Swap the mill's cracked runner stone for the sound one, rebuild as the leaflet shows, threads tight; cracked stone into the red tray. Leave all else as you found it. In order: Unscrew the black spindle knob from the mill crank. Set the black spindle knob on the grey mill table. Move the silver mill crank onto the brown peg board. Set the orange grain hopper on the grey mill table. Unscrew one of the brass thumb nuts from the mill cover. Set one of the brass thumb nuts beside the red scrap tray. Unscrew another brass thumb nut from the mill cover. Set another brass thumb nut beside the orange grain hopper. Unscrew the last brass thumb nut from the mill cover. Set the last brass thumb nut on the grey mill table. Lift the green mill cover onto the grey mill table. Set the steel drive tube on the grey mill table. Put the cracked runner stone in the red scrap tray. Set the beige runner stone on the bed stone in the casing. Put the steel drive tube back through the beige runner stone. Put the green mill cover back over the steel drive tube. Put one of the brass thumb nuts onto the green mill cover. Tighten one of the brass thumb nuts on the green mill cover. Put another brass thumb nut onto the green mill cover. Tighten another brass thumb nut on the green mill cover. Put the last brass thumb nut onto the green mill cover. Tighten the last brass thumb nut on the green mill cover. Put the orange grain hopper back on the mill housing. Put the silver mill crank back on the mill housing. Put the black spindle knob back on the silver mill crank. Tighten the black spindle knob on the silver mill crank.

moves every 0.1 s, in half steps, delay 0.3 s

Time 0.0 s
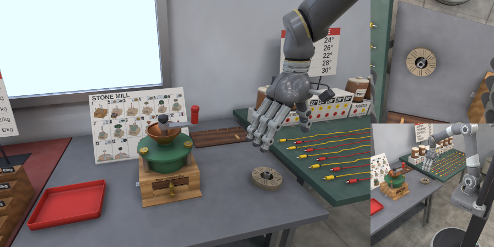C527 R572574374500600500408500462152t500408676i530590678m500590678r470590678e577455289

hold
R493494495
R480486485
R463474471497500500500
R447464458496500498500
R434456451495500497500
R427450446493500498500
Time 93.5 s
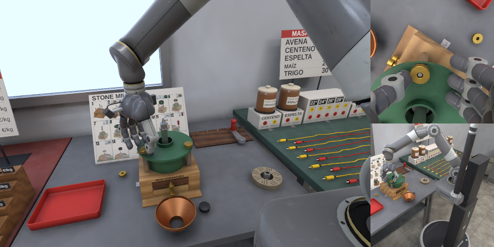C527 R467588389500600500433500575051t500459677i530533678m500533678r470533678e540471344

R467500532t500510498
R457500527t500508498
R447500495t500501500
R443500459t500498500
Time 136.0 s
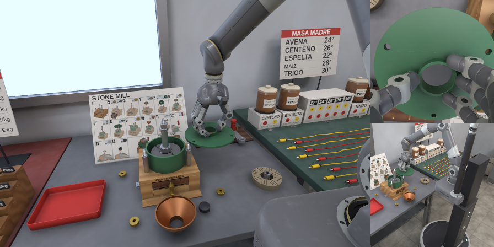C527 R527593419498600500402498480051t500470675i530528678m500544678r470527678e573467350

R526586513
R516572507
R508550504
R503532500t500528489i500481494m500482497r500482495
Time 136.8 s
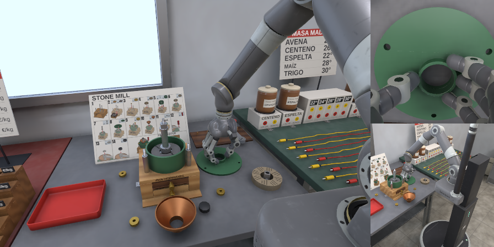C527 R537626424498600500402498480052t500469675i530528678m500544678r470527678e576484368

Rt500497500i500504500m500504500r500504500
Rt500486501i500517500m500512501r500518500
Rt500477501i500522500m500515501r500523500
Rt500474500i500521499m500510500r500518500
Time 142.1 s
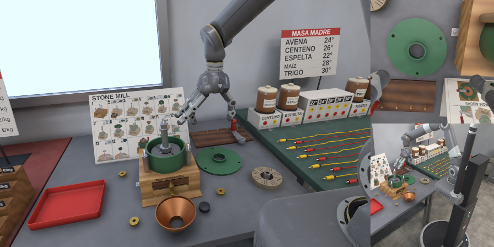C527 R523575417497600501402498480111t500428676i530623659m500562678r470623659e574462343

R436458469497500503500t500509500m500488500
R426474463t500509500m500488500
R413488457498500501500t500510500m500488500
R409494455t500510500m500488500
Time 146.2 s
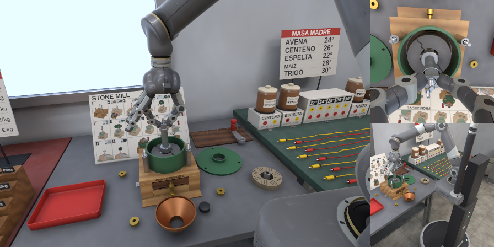C527 R483573397495600499402495480013t500480674i530608670m500516676r470608670e559464342

hold
Ri500495503r500495502
R502496499
R502482499i500497501r500496502
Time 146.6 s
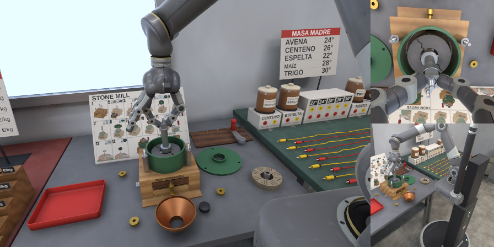C527 R483572397495600499402495480013t500480674i530603673m500516676r470601674e559464342

R500464500
R500436500
R502412499t500533483i500497501r500498501
R502398499
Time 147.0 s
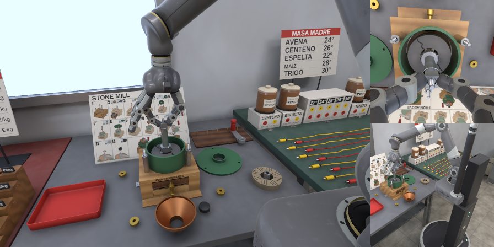C527 R483570397495600499402495480013t500480674i530598675m500516676r470597676e559463341

R501396502
R501406502
R499422498497502500500
R489450493497508500500
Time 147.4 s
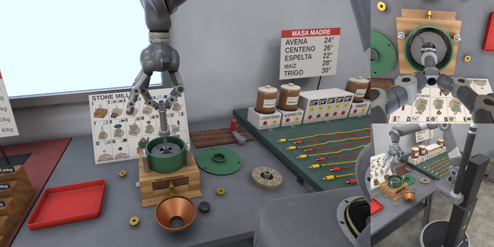C527 R483551397495600500402495480013t500480674i530596676m500516676r470595676e561459335

R481476492500514500500
R473492489500518500500
R469500484500520500500
R465518482500522500500
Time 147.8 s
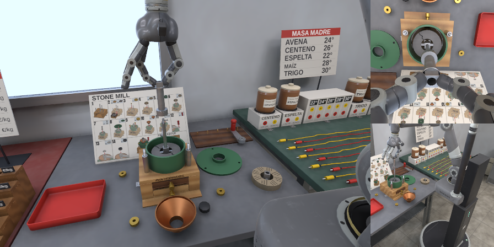C527 R482537396494600499401494484013t500480674i530595676m500516676r470595677e560458333

R461536480500526500500
R453556477500532500500
R444572473501536502500e471518518
R444582473501536502500
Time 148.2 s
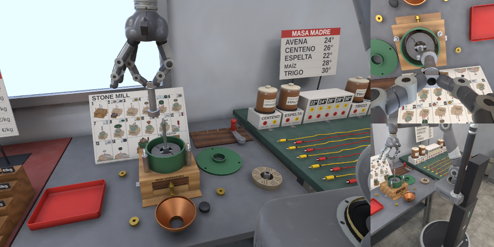C527 R475539392495600500400495500013t500480674i530595676m500516676r470595677e556460334

R447588476501534502500
R457592479501528502500
R464598481501524502500
R470600486501520502500
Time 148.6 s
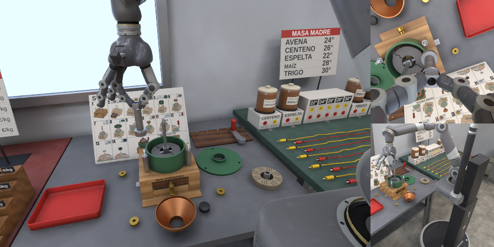C527 R463556387495600502404495527013t500480674i530595676m500516676r470595677e548465338

R471600487501518502500
R474602487501518502500
R477600488503516503500
R482590491503512503500
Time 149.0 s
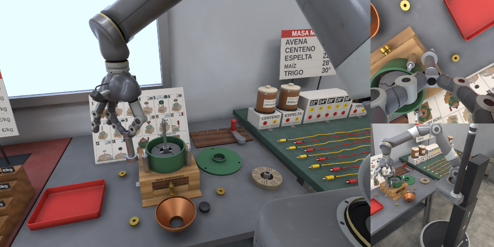C527 R455578383496600503410495544013t500480674i530595676m500516676r470595677e539472343

R486576493501508502500
R493556498501504502500
R499536498t500527487m500459476
R503516500t500511496m500483493
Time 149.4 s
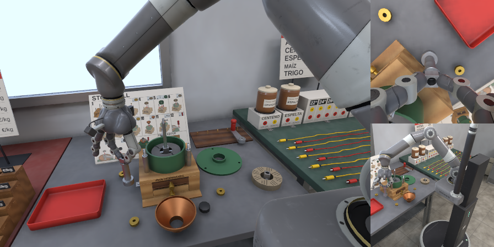C527 R450599381496600504416494554013t500480674i530595676m500516676r470595677e530480347

Rt500499500m500500501
Rt500498500m500501500
R500502500t500497500m500502500
Rt500497500m500503499
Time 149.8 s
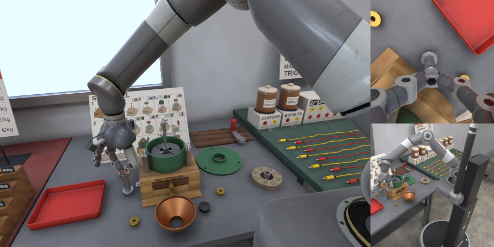C527 R449606381495600504417494555014t500480674i530595676m500517677r470595677e529481348

Rt500497500
hold
Ri500512494m500504501r500512493
Rt500498501i500519489m500505501r500517491
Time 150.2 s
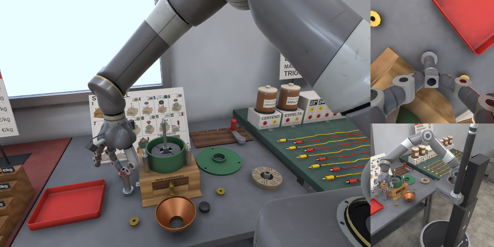C527 R449606380495600504416494555022t500475674i530595676m500520676r470595677e529482348

Rt500497501i500520488r500520487
Ri500516489m500503501r500516489
Rt500498501i500512491m500502501r500514490
Ri500508493r500509493
Ri500505496r500506495
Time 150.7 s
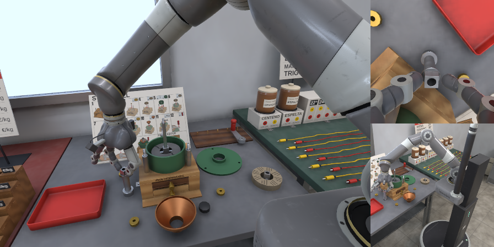C527 R449606381495600504416493555028t500473675i530614666m500525677r470612667e529481348

R500498500
R500484500i500502499
R501466502500502500500t500502500m500498500
R508442504500506500500t500504499i500499501m500494498r500499501
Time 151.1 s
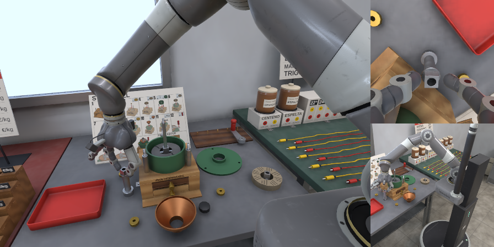C527 R449606381495600504416493555031t500472676i530624658m500526678r470623658e529481348

R518422506499510498500t500501500i500501499m500499500r500501500
R527414511499516498500
R534416516497522500500m500502501
R535432518496524498500
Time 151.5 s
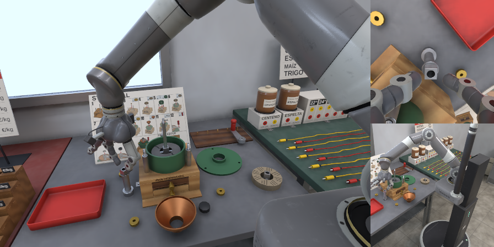C527 R450599381495600505418493556028t500473676i530623658m500524678r470624657e531478346

R534448516497522497500i500502498
R542452520497528497500r500502498
R557448526497538497500
R571440533496544498500
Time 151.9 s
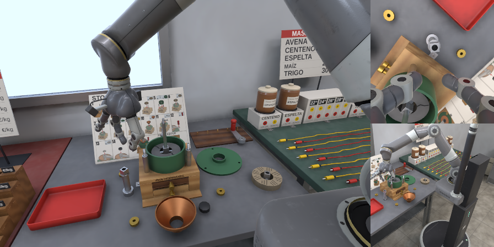C527 R457581384496600504427494568028t500473676i530623658m500524678r470623658e539470340

R573438536496546498500
R565444532496542498500r500503497
R556456527496536498500
R542472520496528498500
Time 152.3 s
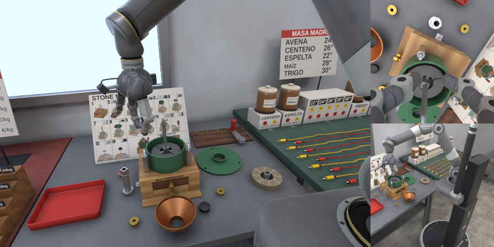C527 R471568391498600503452497588028t500473676i530623659m500524678r470623659e548463335

R530488514497520497500
R518506509499512498500
R509518505
R504516502
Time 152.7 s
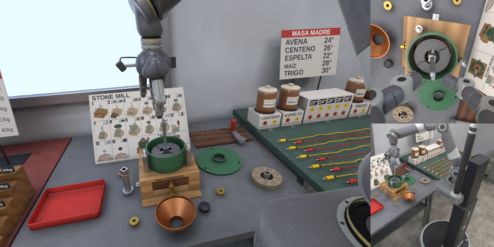C527 R482559396499600500476500597028t500473676i530623659m500524678r470622659e552460332

hold
hold
hold
R500514500
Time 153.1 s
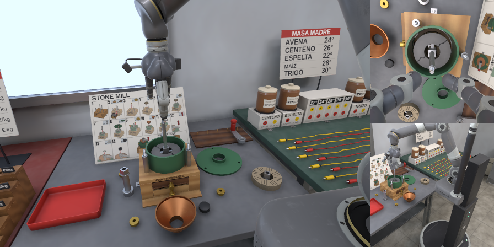C527 R484562397500600500479500598028t500473676i530623659m500524678r470622659e552461333

R500532500
R501554502
R501570502e493516526
R500584500e490520532
